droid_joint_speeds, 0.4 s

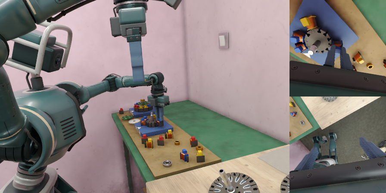R joints -15 144 42 77 -40 111 -155, 385 -298 410, 0 0 -100, 0 -100 0, 110. L joints 95 61 -89 98 -87 95 83, 467 321 86, 0 0 -100, 70 -71 0, 14. Torso joints 327. Base. Camera 389 -768 465, 1 97 -23, 99 -3 -10

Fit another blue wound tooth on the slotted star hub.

[0.00, 0.00, 0.00, 0.00, 0.00, 0.00, 0.00, 0.00, -0.03, 0.00, -0.01, 0.01, -0.02, -0.04, 0.00, 1.00, 0.000, 0.000, 0.000, 0.000]
